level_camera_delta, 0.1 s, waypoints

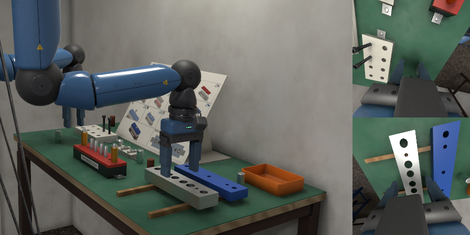R 24 344 1034, 0 100 0, 81 0 59, 74. L -325 344 1458, 0 100 0, -74 0 -67, 38. Base. Camera 415, 1 21 98, 100 -4 0

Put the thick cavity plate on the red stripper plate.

R500520501500500500500 L500500500 B500500500
